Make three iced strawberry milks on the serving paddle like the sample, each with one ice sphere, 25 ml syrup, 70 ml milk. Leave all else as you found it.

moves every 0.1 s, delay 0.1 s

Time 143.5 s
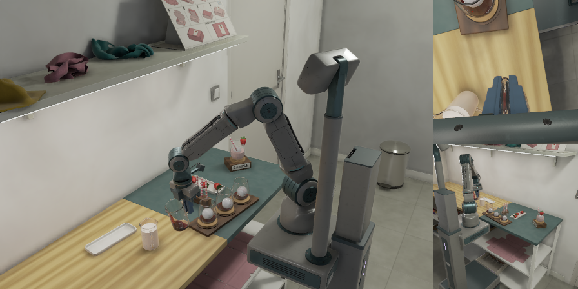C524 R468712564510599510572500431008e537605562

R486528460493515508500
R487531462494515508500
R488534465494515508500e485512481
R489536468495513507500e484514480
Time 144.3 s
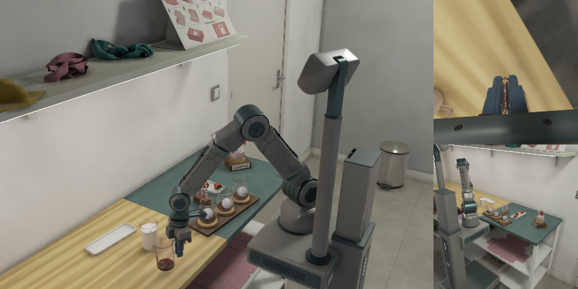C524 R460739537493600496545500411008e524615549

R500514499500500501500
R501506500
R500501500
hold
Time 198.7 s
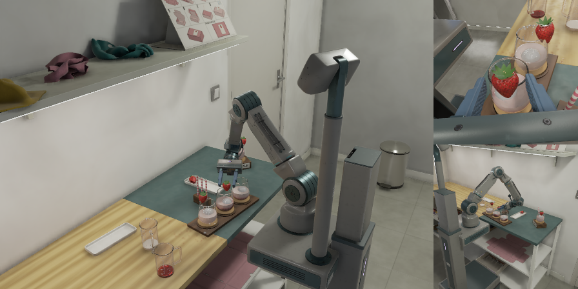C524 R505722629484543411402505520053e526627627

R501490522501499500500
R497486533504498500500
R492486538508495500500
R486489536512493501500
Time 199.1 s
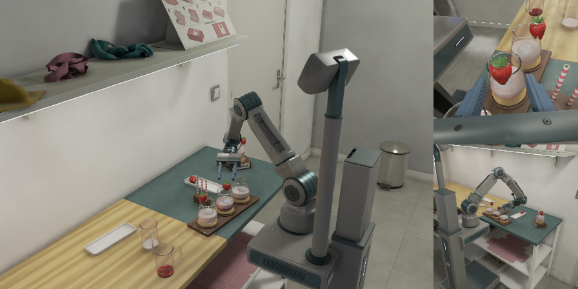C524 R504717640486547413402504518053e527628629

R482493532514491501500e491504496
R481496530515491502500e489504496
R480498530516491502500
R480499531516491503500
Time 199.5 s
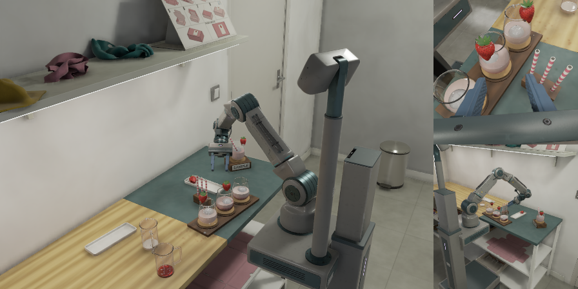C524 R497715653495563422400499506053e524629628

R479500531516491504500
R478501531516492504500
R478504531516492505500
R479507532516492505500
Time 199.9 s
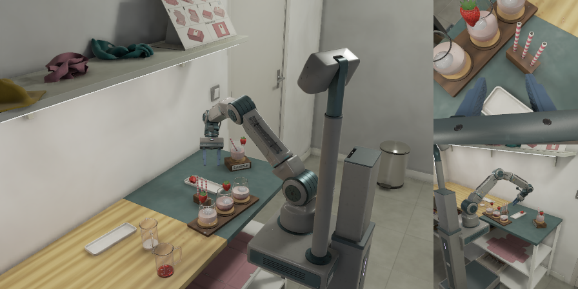C524 R487715666500579438401493492053e521632628

R479511532515492506500
R478515531515492506500
R479518530515493507500
R479521528515493508500
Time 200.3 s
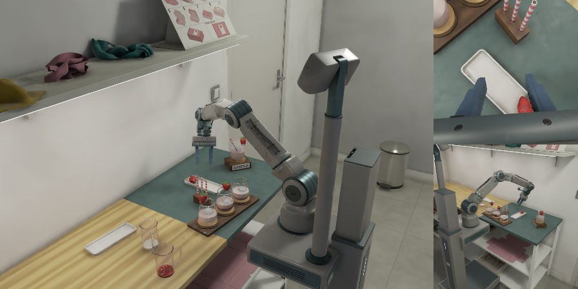C524 R478720679498590456403488478053e518637630

R479523528515493508500
R479525529514494508500
R481523526510495506500
R487519519506497504500
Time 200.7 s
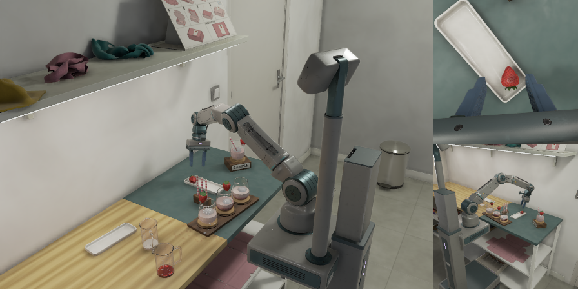C524 R469730690491596474408482466053e515642632

R492512511
R496505504
R499501501
hold
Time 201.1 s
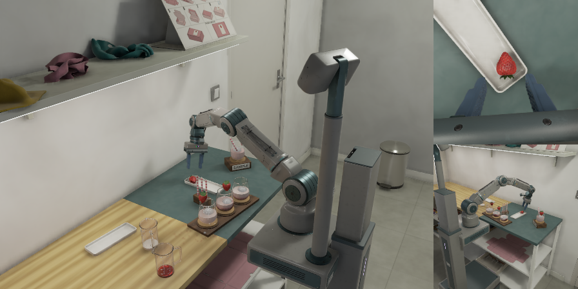C524 R466734694489597477409481464053e514648635

hold
R499507498500501500497
R498516496
R496526493500501500500
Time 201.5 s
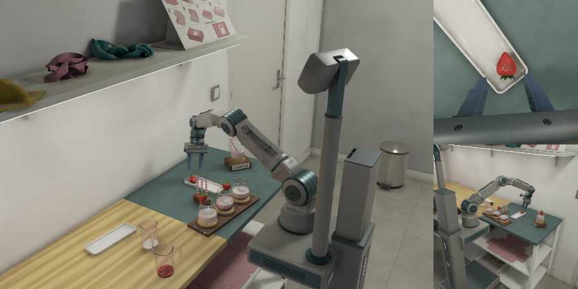C524 R466736694489597477408481465050e514648635

R495532492500501500500e490512498
R496529493
R498520496
R499509498
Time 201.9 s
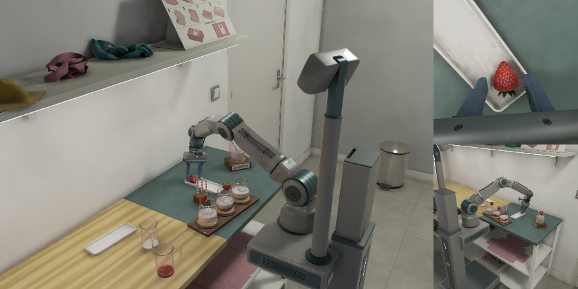C524 R464747691489597477408481466050e511652635

hold
hold
R500500500
R500500500500500500497
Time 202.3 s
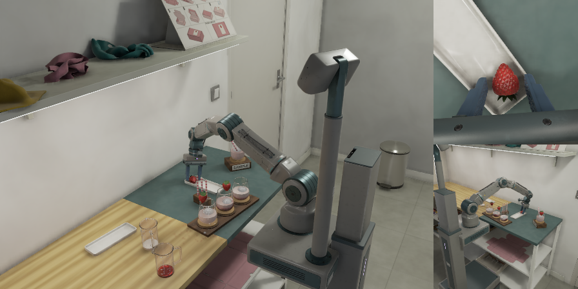C524 R464749691489597477408481465050e510653635

R500500500500500500496
hold
R501500500500500500497
hold
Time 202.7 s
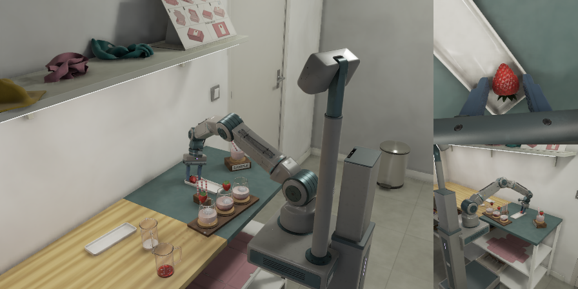C524 R464749691489597477408481465043e510653635

R500500500500500500497
hold
R500500500500500500497
hold
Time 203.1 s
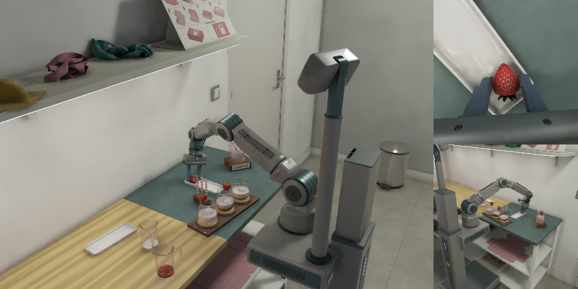C524 R464749691489597477408481465037e510653635

R500500500500500500497
hold
hold
hold
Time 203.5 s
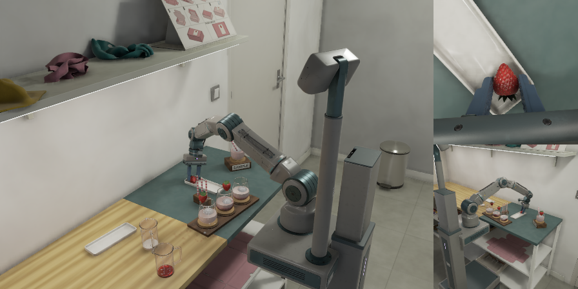C524 R464749691489597477408481465035e510653635

hold
R501490499
R502480498501499500500
R510470494504496501500
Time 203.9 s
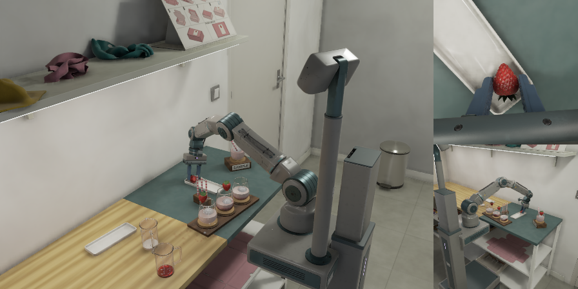C524 R464746690489597477408481465035e510652634

R518468489507492502500
R521471488509488503500
R519479489511485504500
R517486491511485504500
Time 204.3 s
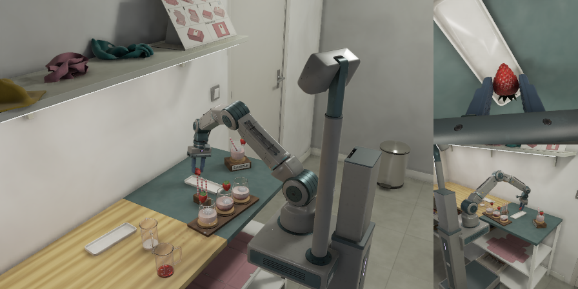C524 R471735687487598486414482452035e515637627

R517487490511485505500
R517488490511485506500
R517488490510485507500
R517489489509485507500
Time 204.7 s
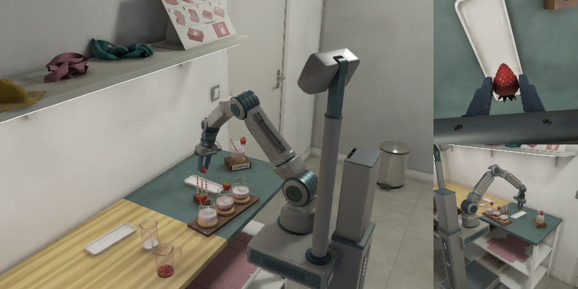C524 R478729683481598498429485432035e523624620

R517490489509484508500
R517490488509484509500
R517490488508485509500
R516490488507485509500
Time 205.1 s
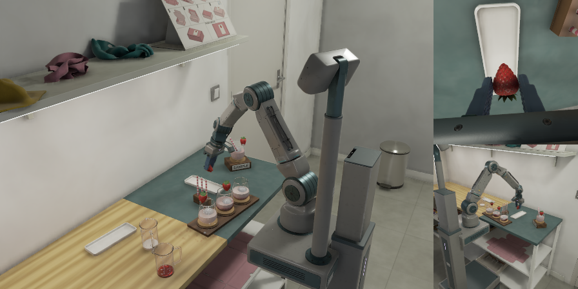C524 R485725678468595505448487416035e536614616

R516491488507484510500
R516491487506484511500
R517491487505484511500
R516491486505484511500
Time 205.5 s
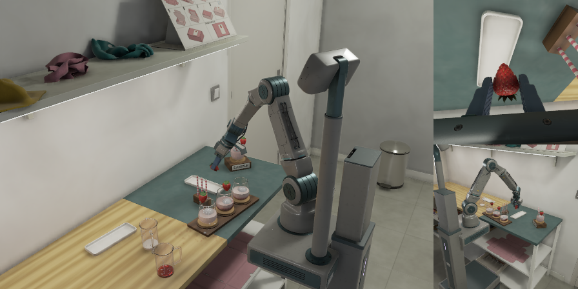C524 R492721673453588504469488406035e550608615

R516492486504484511500
R517492486503484512500
R517492486503484512500
R517492485502484512500
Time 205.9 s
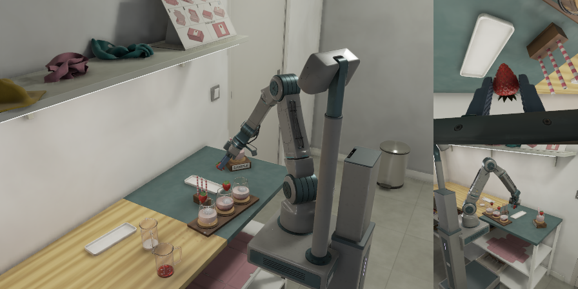C524 R499718668439579496493490401035e561606616

R517492484501484512500
R517492484500484512500
R517493484500484512500
R518493484499484512500
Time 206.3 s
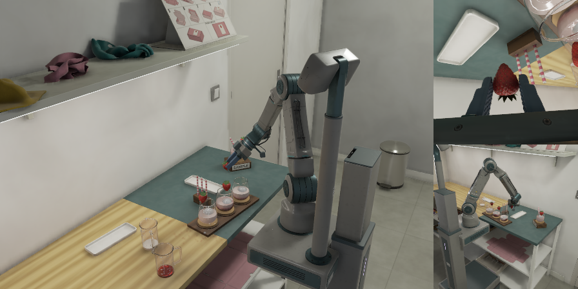C524 R507714661429568482517492402035e568606618

R518493484498484512500
R519493484497484512500
R520494483497484511500
R525495481496485511500
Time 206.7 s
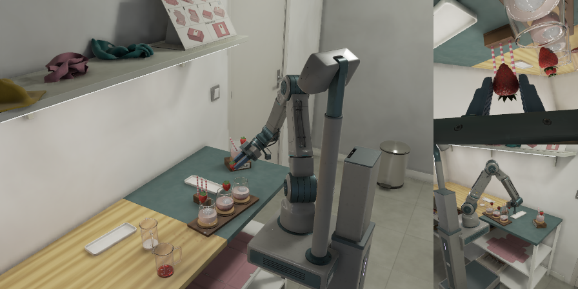C524 R514711655424554463540494409035e572609623

R529497479496486510500
R526504483497491506500
R518509489
R509508494
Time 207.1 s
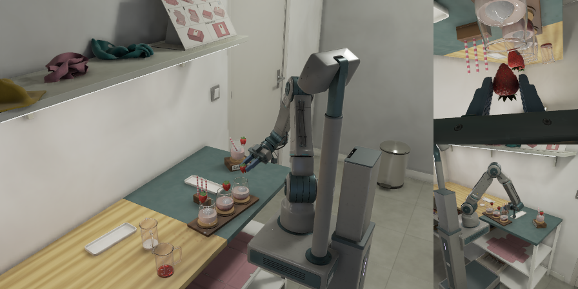C524 R525711648426543449554495416035e577612628

hold
R500500500500499500500
hold
hold
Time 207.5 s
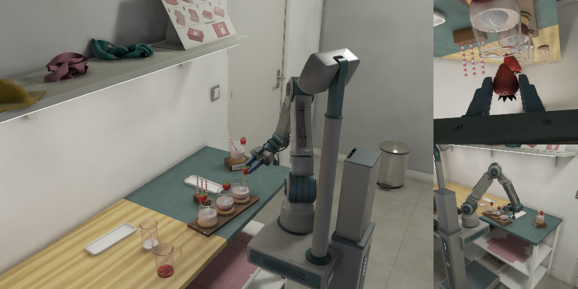C524 R527713647426543449555495417035e578613629

R501505500
R501510500
R502513501
R502512501
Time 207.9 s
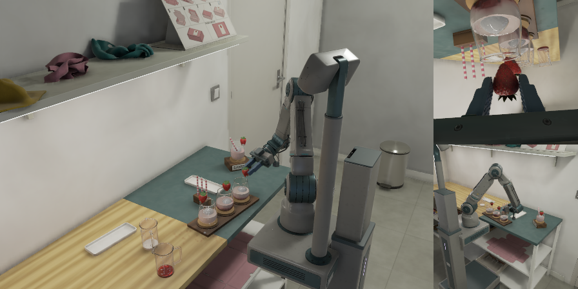C524 R527715647426543448555495417035e578614631

R502511501
R501511501
R501510501
R501509501
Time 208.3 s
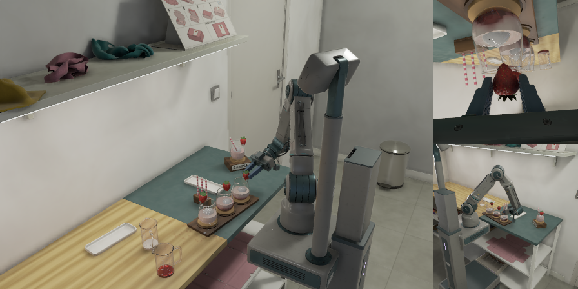C524 R527720648426543448555495417035e579617635

hold
R500502500
hold
hold
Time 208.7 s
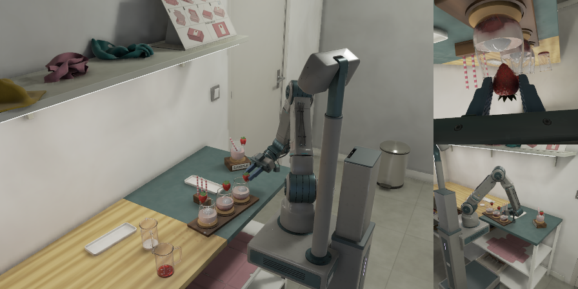C524 R528722648426543448555495417035e579618636

hold
hold
R500500500500500500518
hold
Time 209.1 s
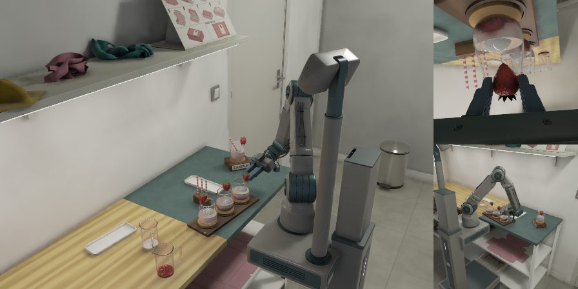C524 R528722648426543448555495417040e579618637

hold
hold
R503498502
R509495506
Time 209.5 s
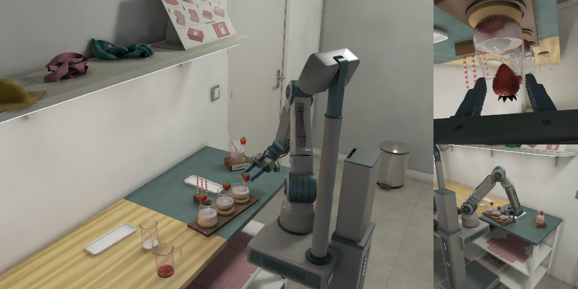C524 R528722648426543448555495417053e579618637

R516486511501502499500
R520475514502504496500
R516469512504506493500
R503471506506509490500
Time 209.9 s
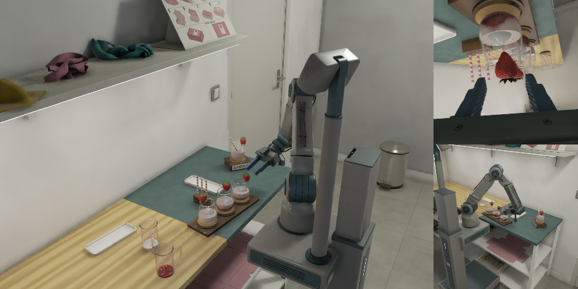C524 R534715653426547452552495415053e581615632

R490478500507511488500
R481486496507512487500
R476492496506512486500
R474497496505511486500
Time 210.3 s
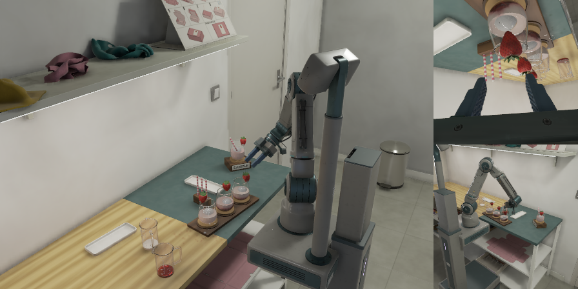C524 R530706653429564469537497407053e577604614

R474499495504511486500
R475500494504512486500
R475501494504512486500
R475502494503512486500
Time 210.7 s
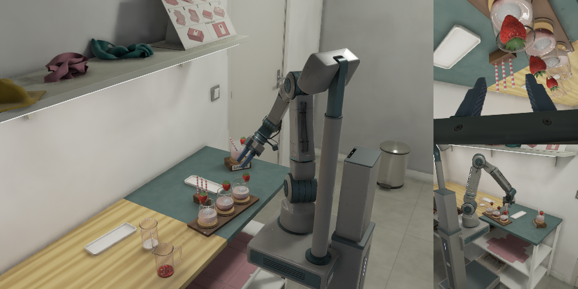C524 R519706650440579485521497402053e572599599

R475502494502512485500
R476502494501512485500
R476501494501512485500
R476502493500512486500
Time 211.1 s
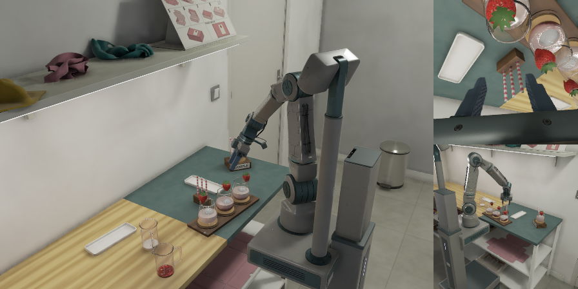C524 R509707647456590496504498400053e569597590

R476502493499512486500
R476501492499512486500
R476501493498512485500
R476501492498513485500
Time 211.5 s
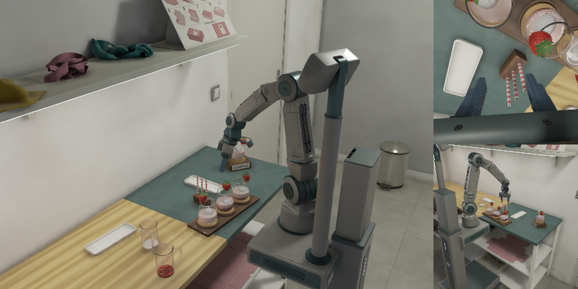C524 R499707644476597502487499401053e564598591

R475502492497513486500
R473502490497512487500
R473502491497509489500
R476502492498506494500
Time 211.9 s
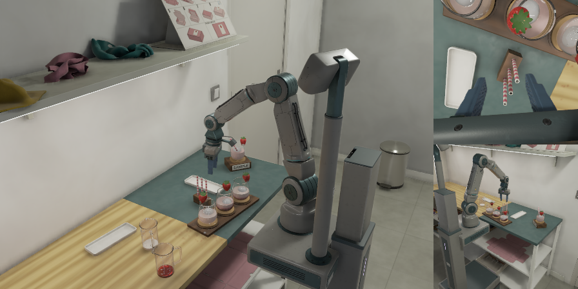C524 R488708640496600501471500404053e554601597

R484501495499503498500
hold
R499500499500500500500
R500500500
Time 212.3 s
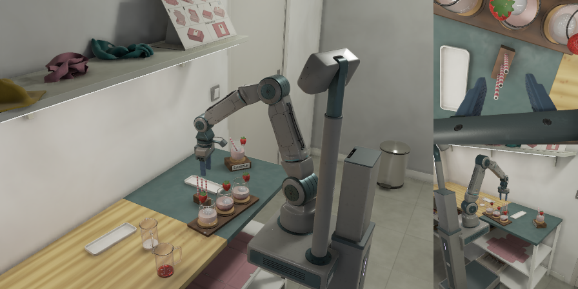C524 R483709638500600500467500406053e548603600

hold
R500504500500500500469
R500512500
R499522500
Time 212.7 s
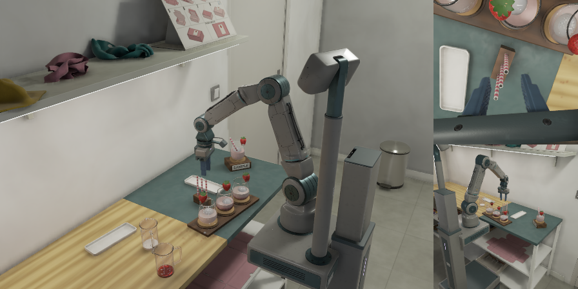C524 R482710638500600500467500406026e548603600

R499531500
R500532500
R500526500
R500516500
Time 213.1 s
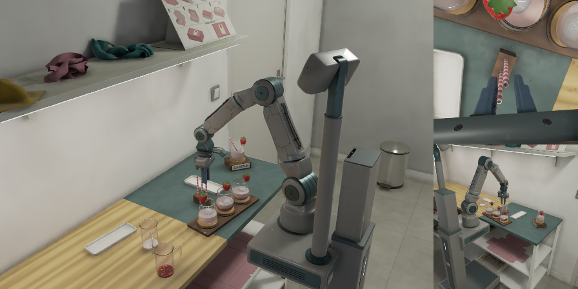C524 R482722638500600500467500406022e543606605

hold
hold
hold
R500500500500499500487
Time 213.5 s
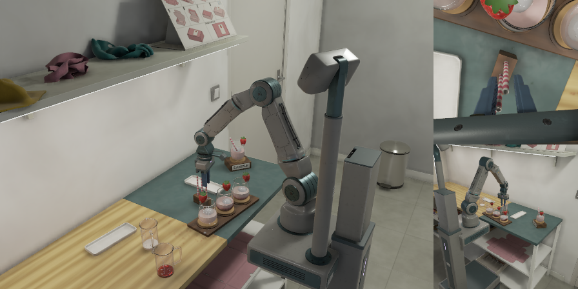C524 R482724638500600500467500406022e542607606

hold
hold
hold
hold
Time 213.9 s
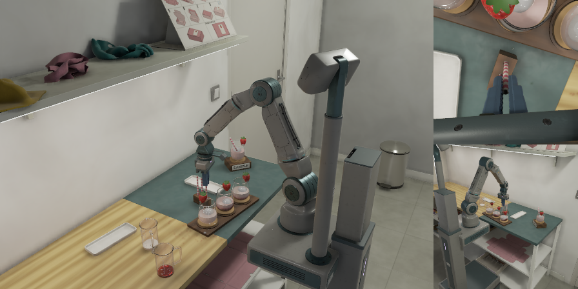C524 R482724638500600500468500405008e542607606

hold
hold
hold
hold
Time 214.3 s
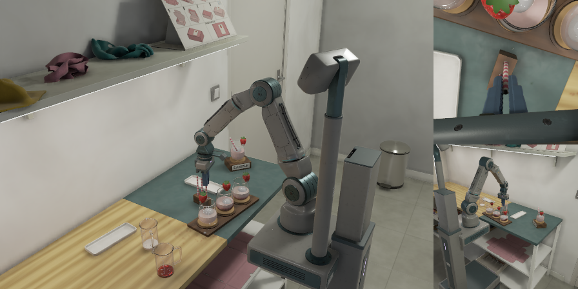C524 R482724638500600500468500405008e542607606

hold
hold
hold
R500492500
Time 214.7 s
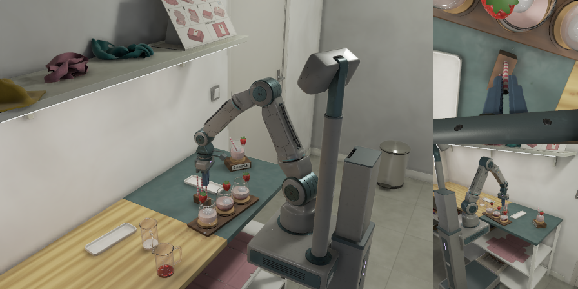C524 R482724638500600500468500405008e542607606

R500483500
R500469499
R500458497500501500500
R500452491500503500500
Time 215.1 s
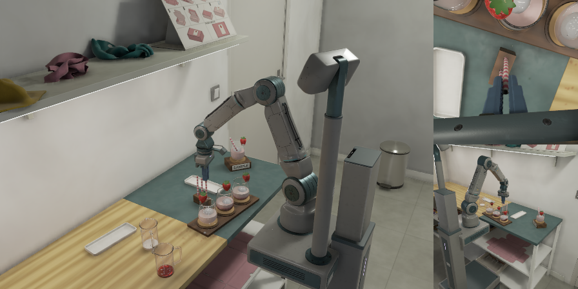C524 R482715637500600500468500405008e545605603

R500451485501504500500
R500453478501505499500
R499455473501507499500
R499461467501507500500
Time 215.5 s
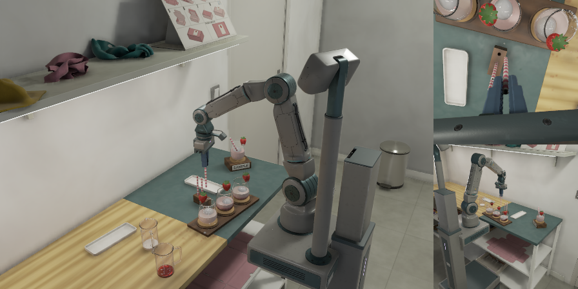C524 R482695630500600501462501408008e553600593

R499467461501507500500
R499473456501507499500
R498480453501508499500
R498491452501507499500
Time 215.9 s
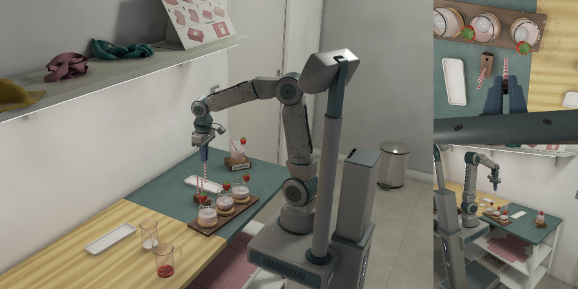C524 R482682614501600503452503412008e561597583

R499503454501506500500
R499519465501505500500
R499531478
R499532489
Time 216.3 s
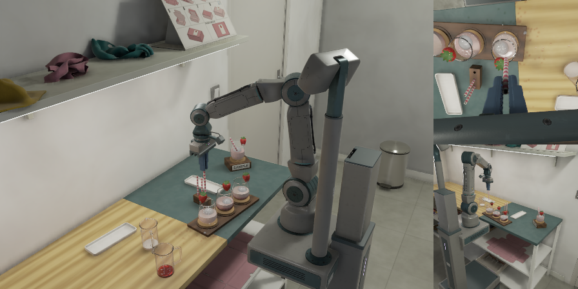C524 R482685597501600505445505417008e564597578

R500523496
R500511499
R500504500
R500501500500501500500
